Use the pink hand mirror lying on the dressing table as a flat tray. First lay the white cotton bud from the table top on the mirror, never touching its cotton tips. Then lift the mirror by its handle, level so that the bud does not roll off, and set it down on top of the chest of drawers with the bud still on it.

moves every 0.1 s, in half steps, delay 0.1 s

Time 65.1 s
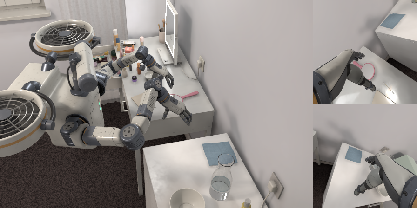C541 R521750508501600500599499485096t515488623i521606624m504606625r487607622l472604602e474718448 L503769594499600500401499515096t515512623i521394624m504394625r487393622l472396602e429758620

hold
Lm500502500
Li498500500m500519499r500511501l500502501
Li496500500m500544485r500542494l502524507
Li495500500m502556462r502564467l506554496
Lm502542456r503552448l507562468
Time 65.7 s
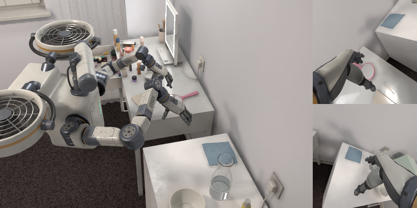C541 R521750508501600500599499485096t515488623i521606624m504606625r487607622l472604602e474718448 L503769594499600500401499515081t515512623i518394624m504438610r488435615l474421609e429758620

Li498500500m502519468r502524454l504539454
Lr501504475l502512462
Lm500502493
Lt500499500i499501500m500500495r500500496
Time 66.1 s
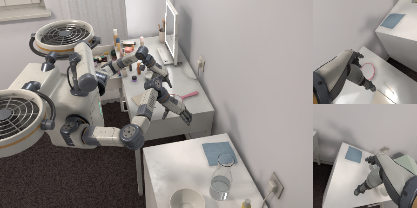C541 R521750508501600500599499485096t515488623i521606624m504606625r487607622l472604602e474718448 L503769594499600500401499515072t515512623i516395624m506457578r490460568l479461562e429758620

R496500492 L504504508t500489501i499511501l500500498
R494500479500502500500 L509512518501502503500t500491501
R488500460500504500500 L518524534502502507500t500492501i500508501
R481500443500506500500 L529534552501504509500t500494500i500504500
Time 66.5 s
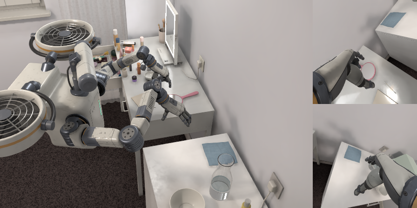C541 R519750503501600500599499484096t515488623i521606624m504606625r487607622l472604602e473719444 L505771598497600501401497516057t515503624i515405625m506456574r490460566l478461560e429757621

R474500426500506500500 L539544568503504511500t500490501i501509501m500500499l501500499
R472498415499508502500 L544550576503506511500t500498500i500501500m501500500
R471498410499508502500 L547554581503506511500t500499500i500499500m501500500
R472498419499508502500 L544550576504506512500t500502500m500500501e531424515
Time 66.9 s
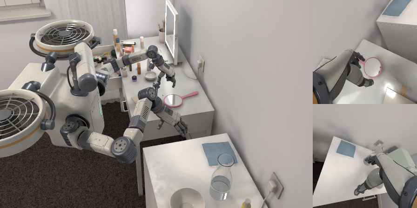C541 R513750485501600501598499478096t515488623i521606624m504606625r487607622l472604602e465720428 L514782614487599502403487520050t515497625i515409626m507456574r490460566l479461559e434750622

R474500426499508502500 L539544568504506512500e534384513
R480500439 L529536558504504508500e539370503
R484500448500504500500 L525528553503500505500e554380484
R484500454500504500500 L526528542503500505500e566424473
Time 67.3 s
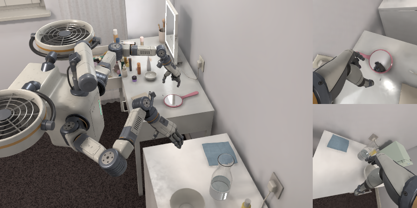C541 R509750472501600501597499474096t515488623i521606624m504606625r487607622l472604602e456722418 L519791626479598504405479523051t515498625i515408625m506456575r490460566l479461559e443725623

R484500448499506502500 L528532537503502503500e568468472
R477498429497506501500 L523548527501504503500
R470498412498508499500 L515558518
R470500408500508500500 L506548508
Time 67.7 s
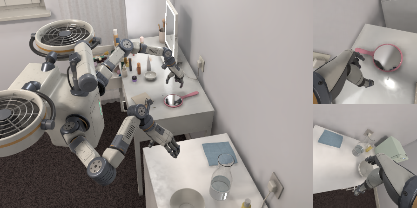C541 R503749456501600500595499470096t515488623i521606624m504606625r487607622l472604602e445724409 L524800633476597506406476524051t515498625i515408625m506456575r490460566l479461559e456723617

R470500408499508502500 L501530503
R468498407499508502500 L500514500
R470498412500508500500
R475500422500508500500
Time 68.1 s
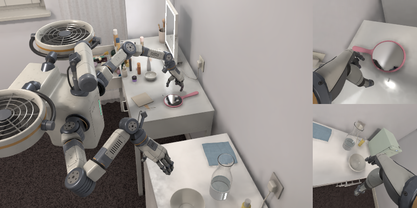C541 R496749436501600500593500464096t515488623i521606624m504606625r487607622l472604602e427727401 L524804633477597506406476524051t515498625i515408625m506456575r490460566l479461559e457725617

R479500436499506502500
R485500455499504502500 L500502500
R492498474500504500500
R496498488
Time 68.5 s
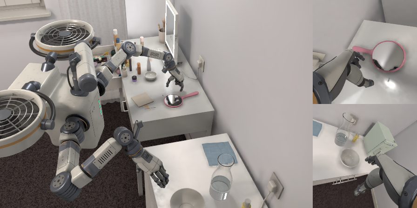C541 R493749426500600500592500461096t515488623i521606624m504606625r487607622l472604602e419728399 L524804633477597506406476524051t515498625i515408625m506456575r490460566l479461559e457725617

R499500497
hold
hold
R500500500 L494512498
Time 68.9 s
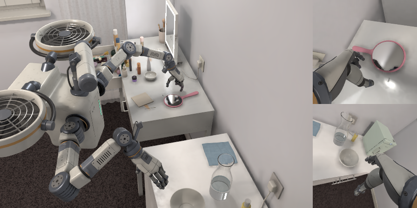C541 R493749425500600500592500460096t515488623i521606624m504606625r487607622l472604602e418728399 L524804633477597506406476524051t515498625i515408625m506456575r490460566l479461559e457725617

L489522496502500501500
L483524494
L483516488
L480510483500504500500
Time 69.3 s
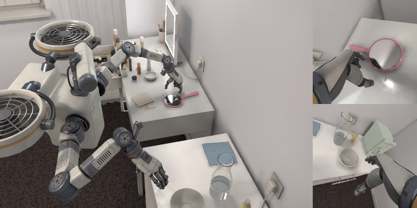C541 R493749425500600500592500460096t515488623i521606624m504606625r487607622l472604602e418728399 L521809632477597507406476524051t515498625i515408625m506456575r490460566l479461559e454725618

L479504482500508500500
L473500480499512502500
L467500478499518502500
L466500476500520500500
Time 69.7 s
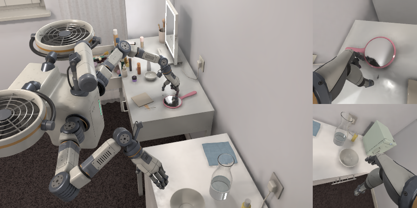C541 R493749425500600500592500460096t515488623i521606624m504606625r487607622l472604602e418728399 L515809627477597509409475533051t515498625i515408625m506456575r490460566l479461559e448726621

L466502474500520500500
L470502469499522502500
L473500468499522502500
L479496470500520500500
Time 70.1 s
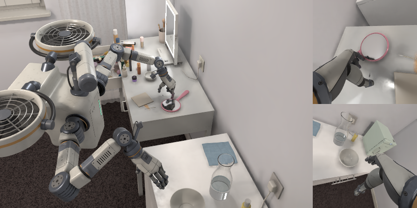C541 R493749425500600500592500460096t515488623i521606624m504606625r487607622l472604602e418728399 L509809621479597512415476547051t515498625i515408625m506456575r490460566l479461559e437737624

L483490475500516500500
L491474491497512497500
L497458501492510491500
L499458504489510488500
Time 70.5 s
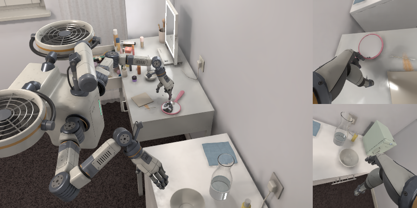C541 R493749425500600500592500460096t515488623i521606624m504606625r487607622l472604602e418728399 L507803618484598512420480556051t515498625i515408625m506456575r490460566l479461559e432746624

L497468503491510489500
L499482504494506492500
L500494500
hold
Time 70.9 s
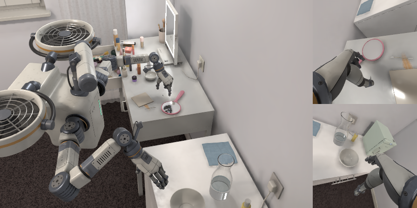C541 R493749425500600500592500460096t515488623i521606624m504606625r487607622l472604602e418728399 L507799619490599508421488560051t515498625i515408625m506456575r490460566l479461559e430749623

hold
L494502494500506500500t500499499i500504497
L486502485498514499500t500493494i500512485
L480504477496520499500t500490487i501513483
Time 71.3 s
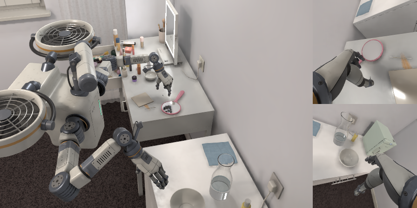C541 R493749425500600500592500460096t515488623i521606624m504606625r487607622l472604602e418728399 L506799617491599508424488564046t515496624i515414621m506456575r490460566l479461559e429750623

L475504473496526499500t500489483i501510486e486510497
L472504472496528499500t501490487i502509495e484510497
L472504470495528496500t501488493i501510499e484512497
L472504470495528496500t501490498i501512500
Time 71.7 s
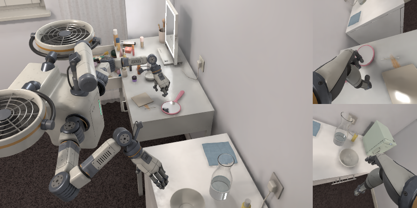C541 R493749425500600500592500460096t515488623i521606624m504606625r487607622l472604602e418728399 L500800611495600506439492579024t516481607i517428608m506456575r490460566l479461559e426753622

L472504470496528499500t501489499i500505499
L472504470496528499500i501505500
L472504470494528498500t501495500i501504500
L474506470494526498500t500499500i500501500
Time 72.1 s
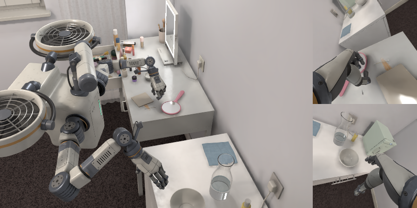C541 R493749425500600500592500460096t515488623i521606624m504606625r487607622l472604602e418728399 L494801604497600503457496590010t517471606i518436608m506456575r490460566l479461559e423755622

L474508470496528499500t500500498i501506497m500500498r500500499l500500499
L472516470496528499500t500499500i500501500m500500499r500500501l500500501
L477526473496524499500t500498499i500504499r500500501l500501500
L484534484498514499500t501491497i501508497m500500498r500499498l500500498
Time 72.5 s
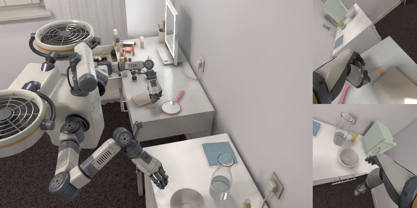C541 R493749425500600500592500460096t515488623i521606624m504606625r487607622l472604602e418728399 L488804598499600501475499597007t517469606i518439607m506456573r490460566l479461560e421757621

L494536494498506499500t500498499i500502499m500500501r500500499l500500499
L498532499t500501501i499497501r500500501l500500501
L502522501r500500502
L500510500r500500501
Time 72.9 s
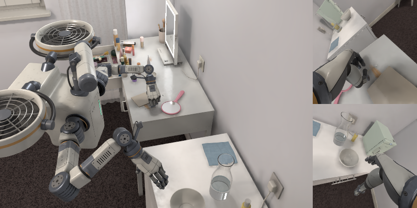C541 R493749425500600500592500460096t515488623i521606624m504606625r487607622l472604602e418728399 L488811597500600500478500598005t517468606i518439607m506456574r490460566l478461560e421759620

hold
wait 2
L500502500
L500506500
L499510502
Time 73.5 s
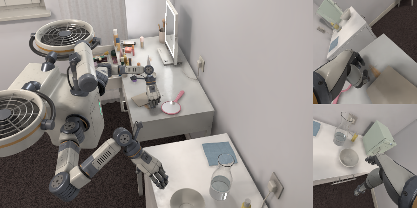C541 R493749425500600500592500460096t515488623i521606624m504606625r487607622l472604602e418728399 L488811597500600500478500598006t517468606i518438607m506456574r490460566l478461560e421760620

L499510502
L500510500
L500510500
L500510500
